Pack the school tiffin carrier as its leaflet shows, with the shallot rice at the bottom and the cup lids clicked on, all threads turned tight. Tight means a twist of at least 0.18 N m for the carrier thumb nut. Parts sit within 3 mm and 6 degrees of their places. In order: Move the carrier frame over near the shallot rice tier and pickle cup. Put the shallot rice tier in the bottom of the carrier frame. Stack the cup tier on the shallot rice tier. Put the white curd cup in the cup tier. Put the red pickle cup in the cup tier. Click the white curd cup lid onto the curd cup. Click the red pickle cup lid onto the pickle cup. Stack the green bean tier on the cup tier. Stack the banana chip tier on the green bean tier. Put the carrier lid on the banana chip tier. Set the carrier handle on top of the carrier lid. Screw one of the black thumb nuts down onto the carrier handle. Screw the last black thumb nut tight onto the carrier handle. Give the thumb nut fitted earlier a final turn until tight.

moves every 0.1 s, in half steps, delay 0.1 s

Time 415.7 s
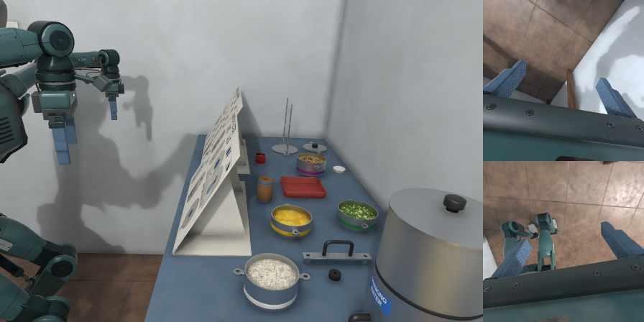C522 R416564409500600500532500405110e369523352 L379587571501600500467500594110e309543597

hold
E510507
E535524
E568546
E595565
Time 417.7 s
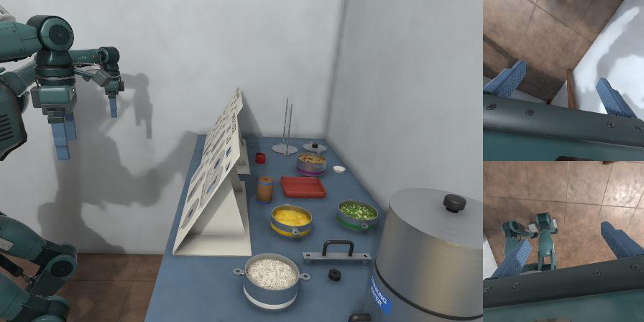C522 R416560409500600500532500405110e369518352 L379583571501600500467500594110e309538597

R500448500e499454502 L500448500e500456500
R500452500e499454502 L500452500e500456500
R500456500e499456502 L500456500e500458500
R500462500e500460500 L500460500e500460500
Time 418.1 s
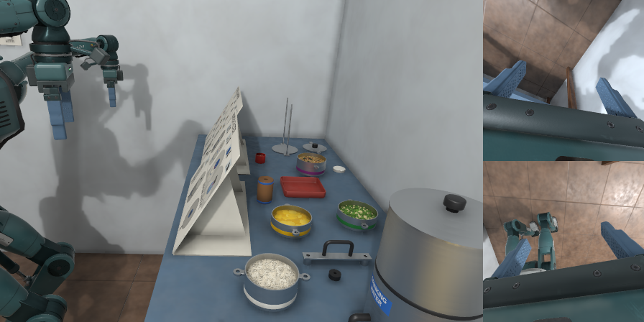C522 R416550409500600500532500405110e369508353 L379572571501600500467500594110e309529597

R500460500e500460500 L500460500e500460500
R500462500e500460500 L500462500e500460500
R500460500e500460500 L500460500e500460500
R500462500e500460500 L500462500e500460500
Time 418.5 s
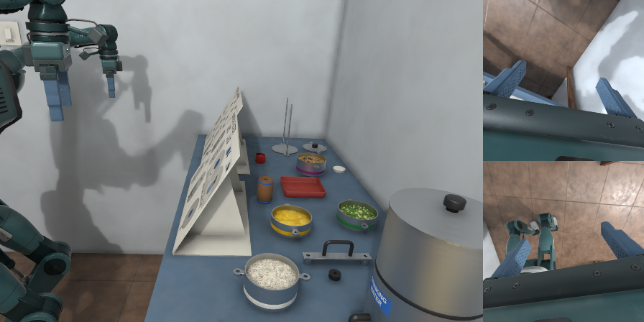C522 R416542409500600500532500405110e369502353 L379565571501600500467500594110e309522596

R500460500e500460500 L500460500e500460500
R500458500e500460500 L500458500e500460500
R500462500e500462500 L500462500e500460500
R500464500e500462500 L500464500e500462500
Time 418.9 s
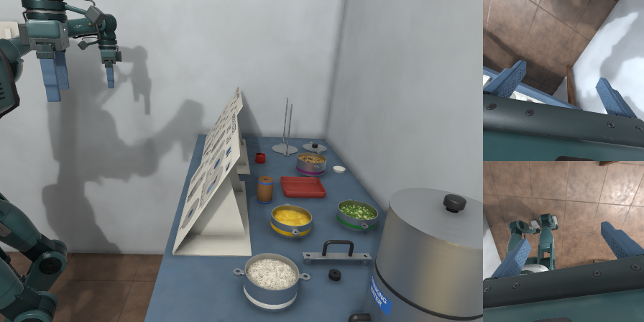C522 R416533409500600500532500405110e369493353 L379556571501600500467500594110e309514596

R500464500e500462500 L500464500e500462500
R500460500e500462500 L500462500e500462500
R500462500e500462500 L500462500e500462500
R500464500e500462500 L500462500e500462500
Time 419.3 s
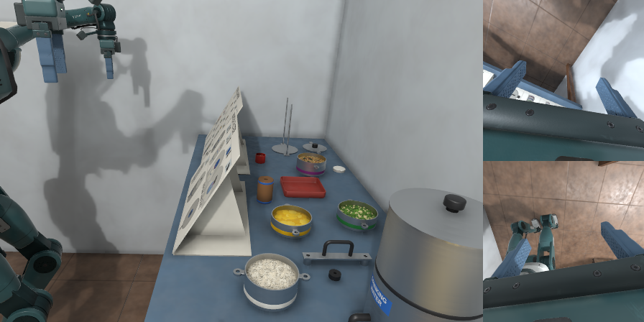C522 R416525409500600500532500405110e369484353 L379548571501600500467500594110e309505596

R500464500e501462498 L500464500e500462500
R500466500e501462496 L500468500e499462502
R500478500e501470496 L500478500e499470502
R500490500 L500488500e500484500
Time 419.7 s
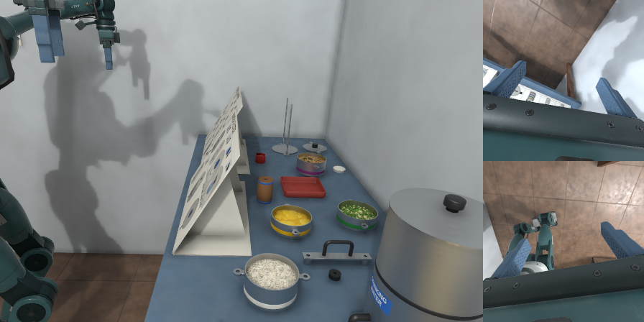C522 R416516409500600500532500405110e369475352 L379539571501600500467500594110e309495597

hold
hold
hold
hold
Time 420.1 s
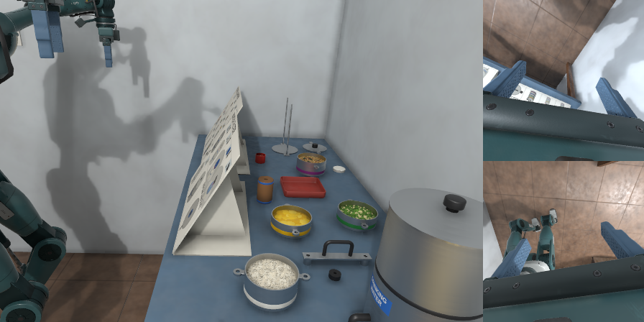C522 R416516409500600500532500405110e369474352 L379538571501600500467500594110e309495597

L500500500
B504500499
B512501495
B523503491
B534504487
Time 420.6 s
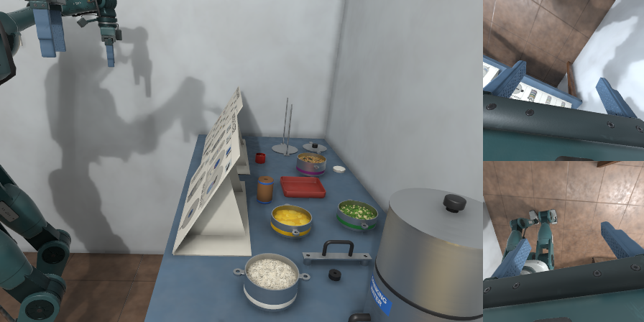C522 R419515410501600500531500405110e372474354 L384538572501600500468500595110e315495599

B545505483
B553505480
B558505478
B562506476
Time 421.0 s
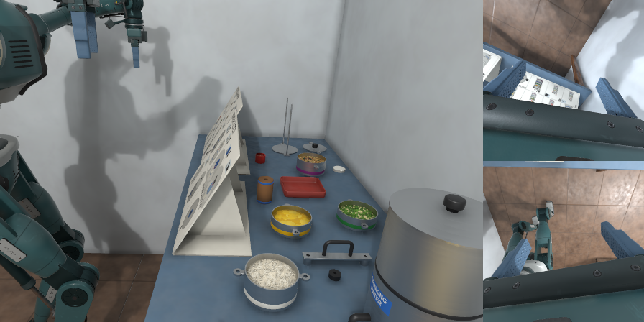C522 R434515413500600500526500404110e382474358 L407538577501600500473500596110e335495605

B565506475
B566506475
B564506475
B561506476
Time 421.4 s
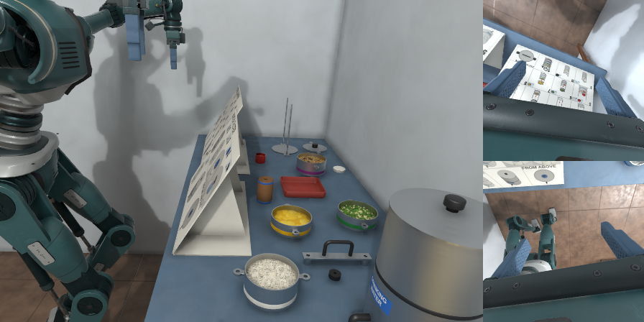C522 R456516415500600500519500402110e399474364 L441539581501600500480500598110e371495614

B556505478
B549505481
B540504485
B531503488
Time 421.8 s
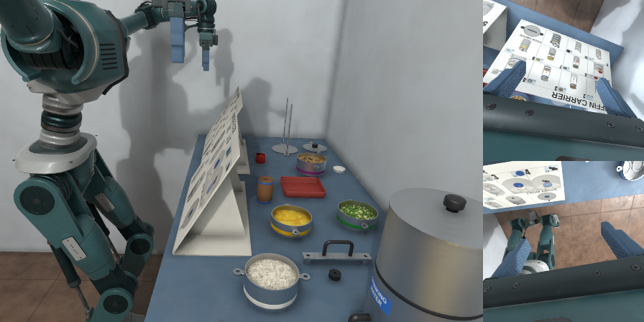C522 R476516416500600500512500401110e418474369 L472539582501600500487500599110e409495621

B521502492
B510501496
hold
hold
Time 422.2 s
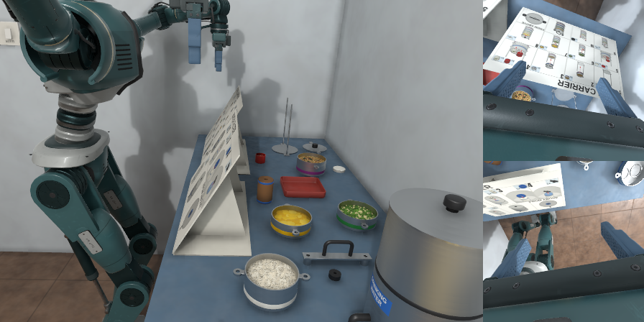C522 R480516415500600500511500401110e422474370 L479539582501600500488500599110e416495622

B501501500
B504501499
B505501498
B505500498
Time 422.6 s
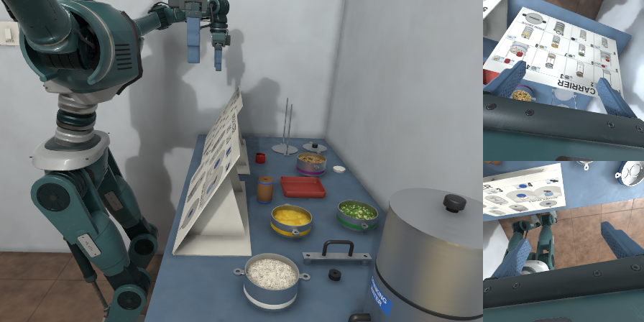C522 R480516416500600500511500401110e422474370 L480538582501600500488500599110e417495622

B506500498
B507501497
B507501497
B508501497
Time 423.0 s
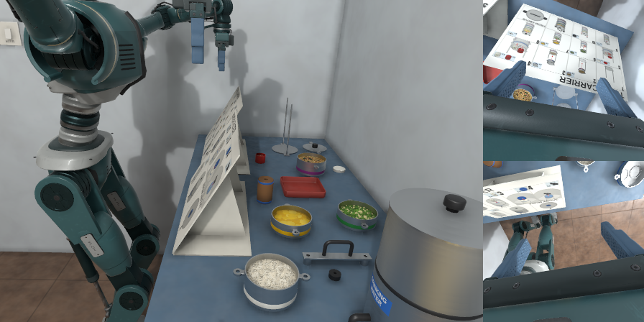C522 R482516415500600500510500400110e423474371 L483538582501600500489500599110e420495622

B509501497
B509501497
B509501496
B510501496
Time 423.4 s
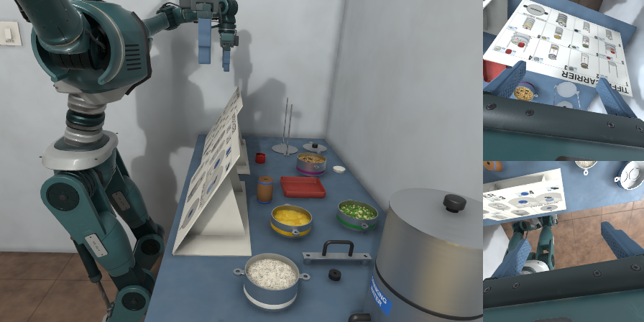C522 R486516415500600500509500400110e426474371 L488538582501600500490500600110e426495623

B510501496
B510501496
B511501496
B511502496
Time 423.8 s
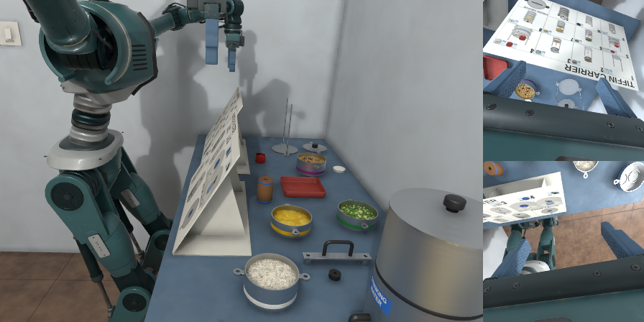C522 R489516415500600500508500400110e429474372 L494538581501600500491500600110e432495624

B511502496
B510501496
B510501496
B510501496
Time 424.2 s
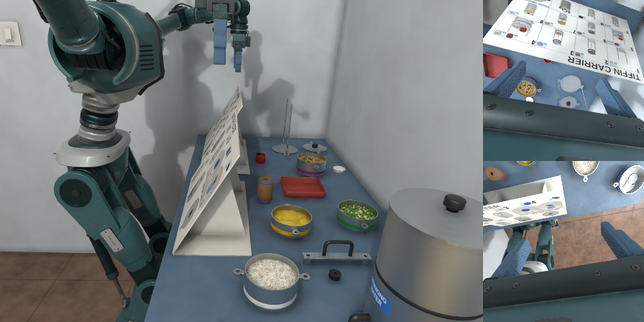C522 R493516415500600500506500400110e432474373 L499538581501600500493500600110e438495624

B510501496
B510501496
B509501497
B508501497
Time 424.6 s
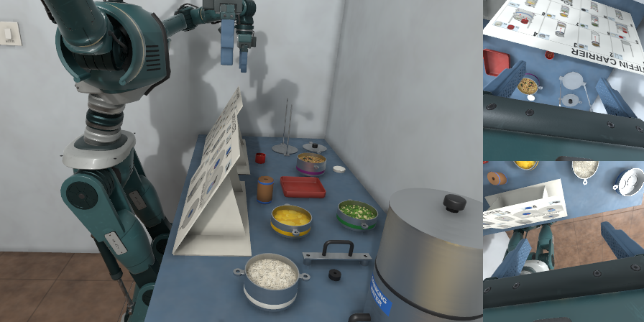C522 R496516415500600500505500400110e435474373 L504538581501600500494500600110e444495625

B508501497
B508501497
B507501497
B506501498
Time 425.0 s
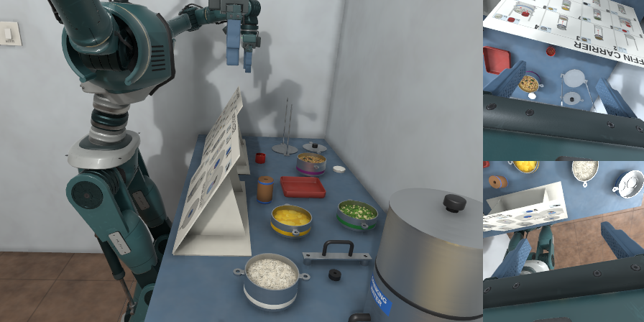C522 R498516415500600500504500400110e437474373 L508538581501600500495500600110e447495625

B505500498
B504500499
B503500499
hold
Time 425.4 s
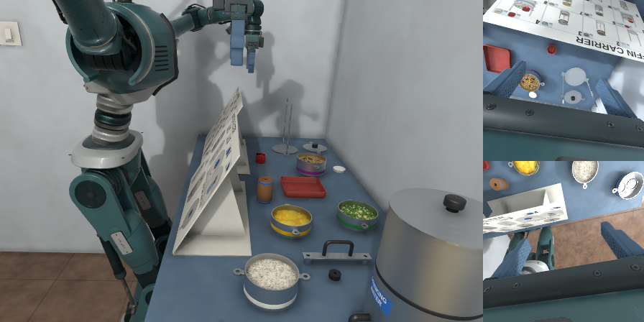C522 R500516415500600500504500400110e439474373 L511538580501600500495500600110e451495625

hold
B501500499
hold
hold
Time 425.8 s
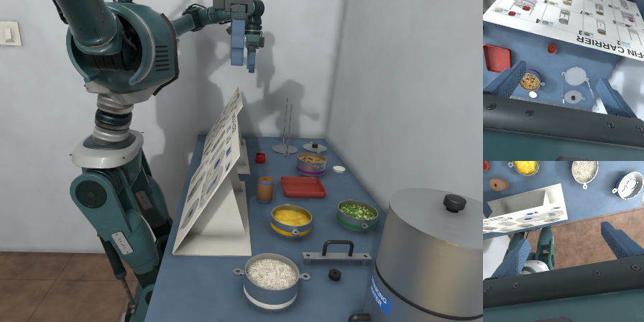C522 R500515414500600500504500400110e439474373 L511538580501600500495500600110e451495625

hold
hold
hold
hold
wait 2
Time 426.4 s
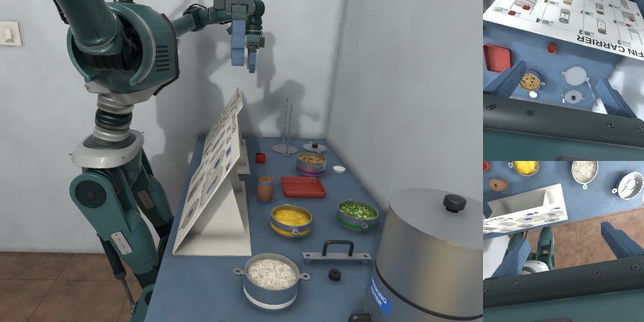C522 R500516414500600500504500400110e439474373 L511538580501600500495500600110e451495625

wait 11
R500502500 L500502500
R500512500e500512500 L500512500e500512500
R500530500e500530500 L500530500e500530500
R500544500e500544500 L500544500e500542500
R500552500e500548498 L500552500e500548500
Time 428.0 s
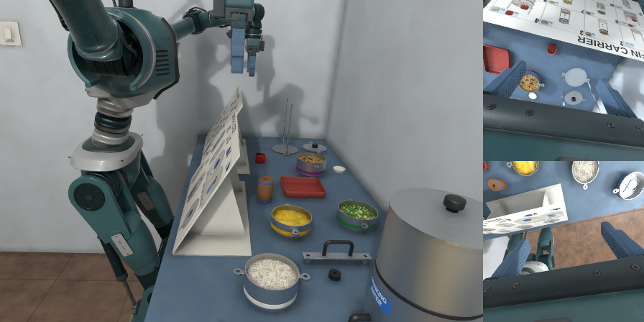C522 R500520414500600500504500400110e439477373 L511543580501600500495500600110e451498625

R500552500e500546498 L500552500e500546502
R500544500e500542498 L500544500e500542500
R500532500e500536502 L500532500e500538500
R500518500e500526504 L500518500e500528498
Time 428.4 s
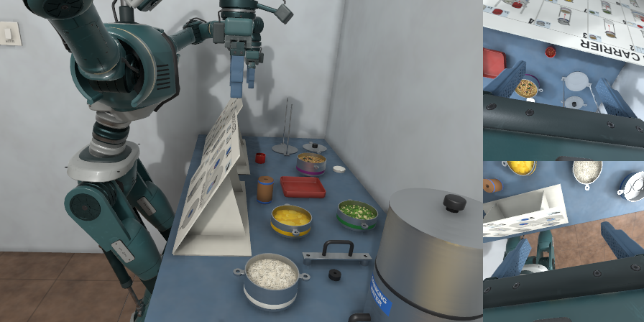C522 R500531414500600500504500400110e439489373 L511554580501600500495500600110e451510625

hold
hold
hold
hold
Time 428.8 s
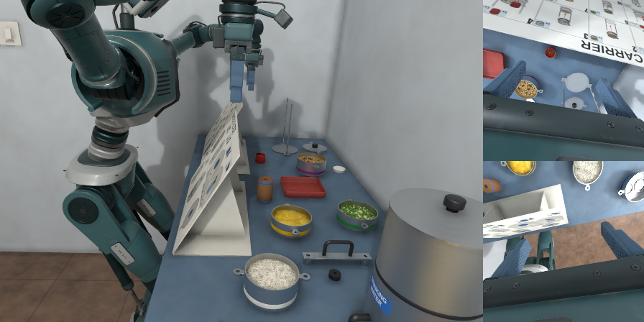C522 R500532414500600500504500400110e439490374 L511554580501600500495500600110e451511625

L514498505500482500497
L528496507500462500490
L540494510500442500500
L544494512502428500492
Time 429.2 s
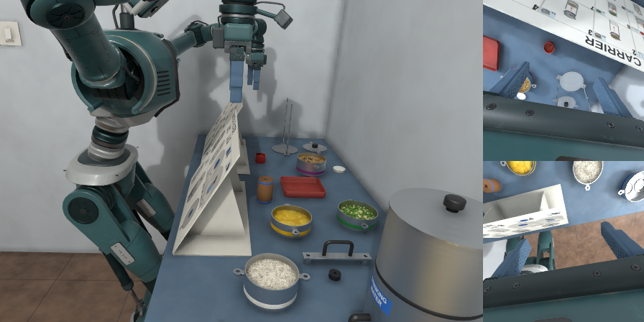C522 R500532414500600500504500400110e439491373 L516554582501600500470500595100e455510623

L547494514502414500500e527480481
L549494514500404500492e527478479
L549492514500400498500e529482479
L547496514502398498491e529486479
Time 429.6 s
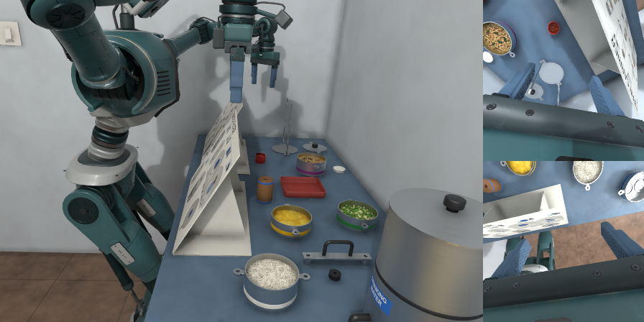C522 R500532414500600500504500400110e439490373 L527552585500600500416500554084e461506619

L545498514502400500500e529486477
L546498512500400500492e527488477
L546500512500400498500e527490477
L544502512502398498492e529490475
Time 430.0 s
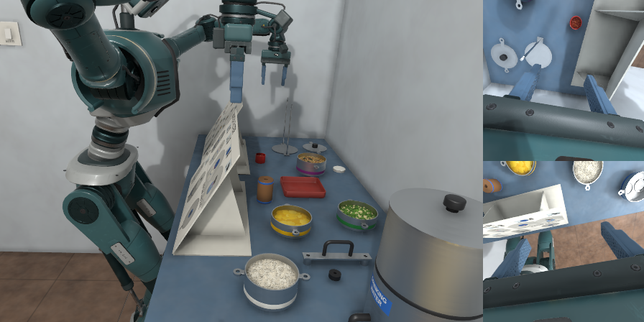C522 R500532414500600500504500400110e439490373 L535552587499600500400499491068e466504615

L546504512502398498500e529492473
L546508512502400498492e531496473
L547512514500400498500e533500471
L549512514500404498495e535502467
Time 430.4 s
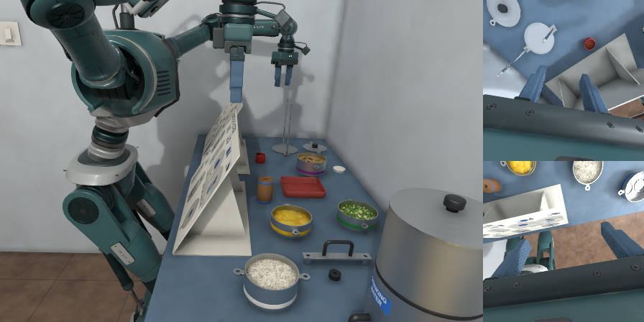C522 R500532414500600500504500400110e439490373 L547553590500600500442500419052e474502608

L546512512500416498500e535504467
L542512510502430498497
L534512509502446498500
L526508507500464498500
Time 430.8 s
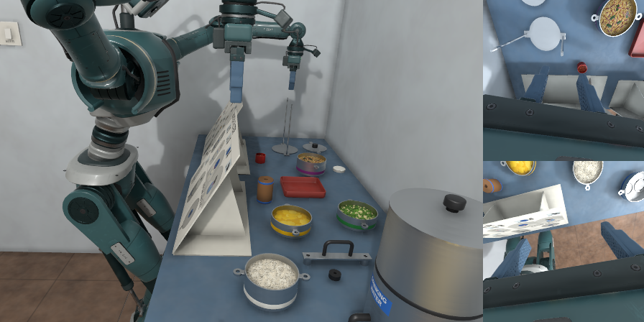C522 R500532414500600500504500400110e439491373 L555556592500600500488500401044e480503602

L514504505500480500500
hold
hold
L498520500500502498491
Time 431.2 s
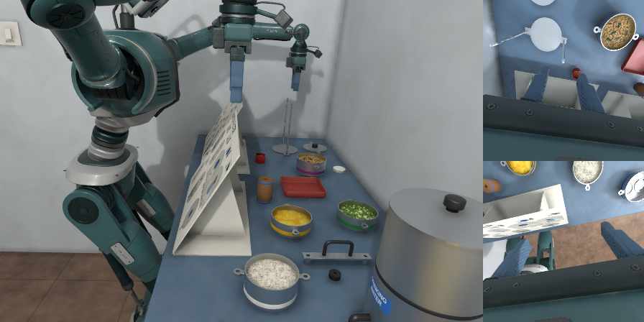C522 R500532414500600500504500400110e439491373 L557557593500600500501500400044e483504599

L498540500500502498481
L498556500500502500500
L498562500500502500495
L498562500
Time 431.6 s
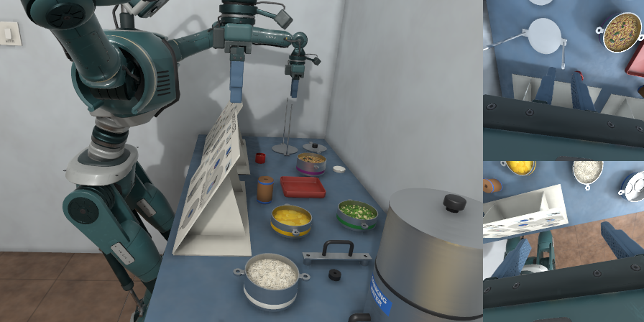C522 R500532414500600500504500400110e439491373 L557566593500600500500500400024e483507601

L500554500
L500552500
L498550500
L500542500
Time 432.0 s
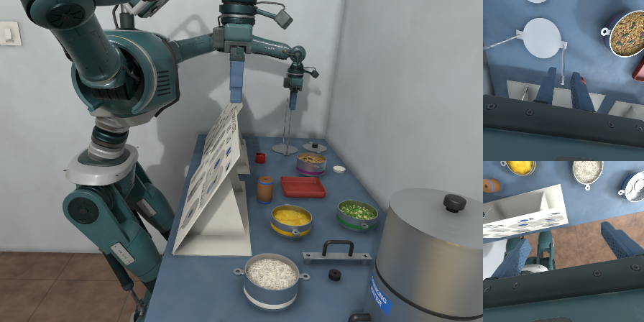C522 R500532414500600500504500400110e439491373 L557579593500600500499500400024e483513603

L500534500
L500518500
hold
hold
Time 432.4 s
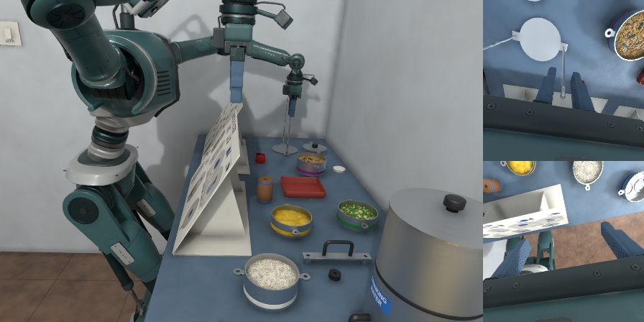C522 R500532414500600500504500400110e439491373 L557584593500600500500500400024e484515603

L500500500500500500476
hold
hold
hold
hold
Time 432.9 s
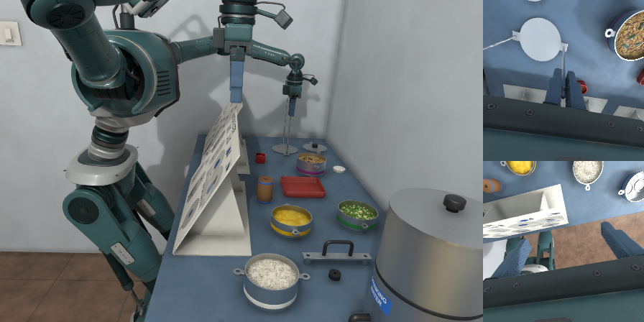C522 R500532414500600500504500400110e439491373 L557584593500600500500500400006e484515603

hold
L500496500
L498478496
L497460488502502500500
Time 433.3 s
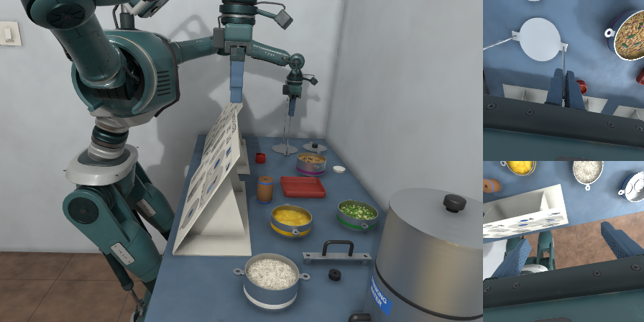C522 R500532415500600500504500400110e439491373 L557582593500600499500499400006e483515603

L486452461502508500500e490464498
L471456433502514500500
L462462412502520500500
L456468404500526500500
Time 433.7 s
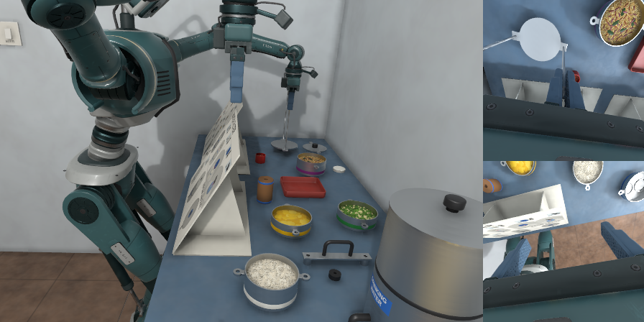C522 R500532414500600500504500400110e439491373 L551573580500600500490500401006e481507603

L454476398500528500500
L454482396500530500500
L455490394500532500500e509476476
L455494394500532500500
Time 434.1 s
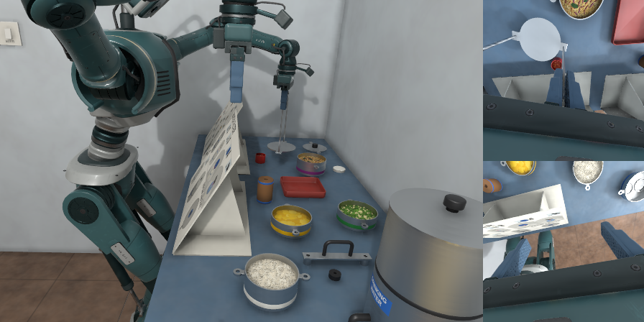C522 R500532414500600500504500400110e439491373 L543570560501600500471500404006e481504602

L452504396502530502500
L456514400502528500500
L462528414500522500500
L471536435500516500500
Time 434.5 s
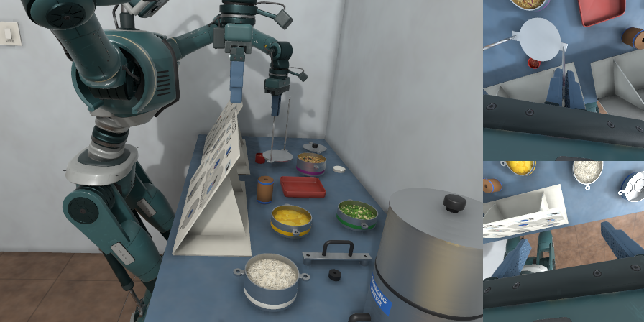C522 R500532414500600500504500400110e439490373 L532573536500600500449500414006e486501593

L480536457502512500500
L489530476502508500500
L494518490
hold
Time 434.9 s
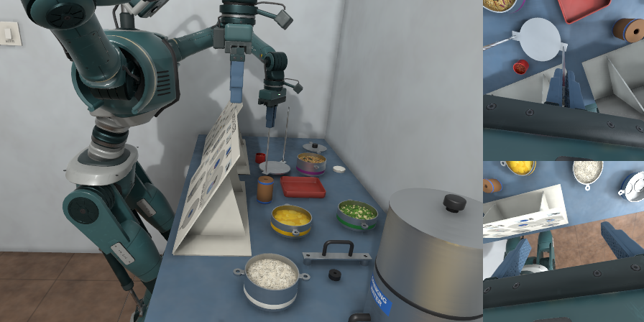C522 R500532414500600500504500400110e439490373 L529580530500600500444500417006e489503590

hold
hold
L502506502502500498500
L502516502e502500496
L500518502e502502496
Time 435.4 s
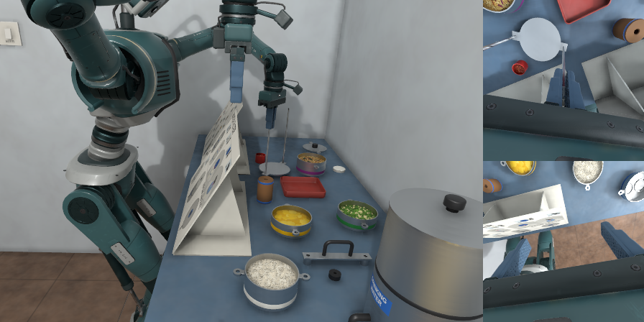C522 R500532414500600500504500400110e439490373 L529580530500600500444500417006e489504590

L500512500e502502498
L500506500502500498500e502500498
Le500498498
hold
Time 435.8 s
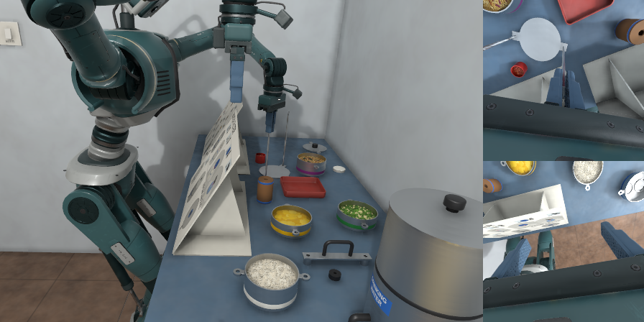C522 R500532414500600500504500400110e439490373 L529584530500600500444501417006e490505589

hold
L500498500
hold
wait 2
L500500500500500500518
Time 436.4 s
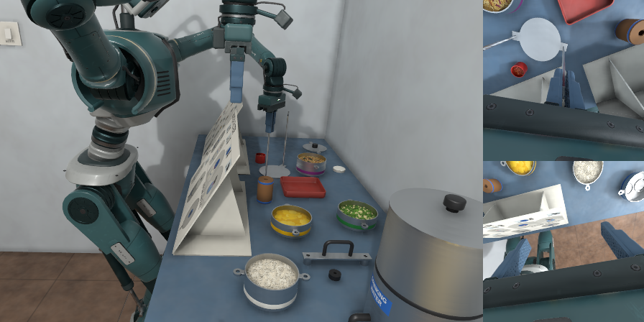C522 R500532414500600500504500400110e439491373 L529584530501600500444501417006e490505589

hold
hold
hold
hold
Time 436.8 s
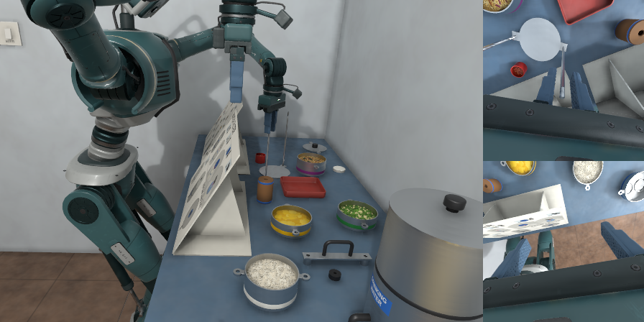C522 R500532414500600500504500400110e439491373 L529584530500600500444501417024e490505589

L500484500
L500462500
L500436500
L502420502
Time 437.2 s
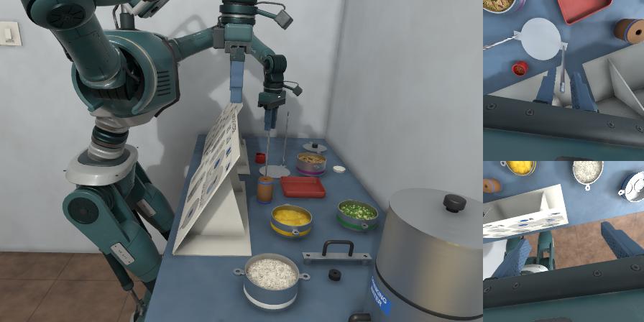C522 R500532414500600500504500400110e439491373 L529580530501600500444501417024e489503589

L506408502500494500500
L514408507500484500504
L541430526500454500500e490472490
L572464545500422500506e503486482
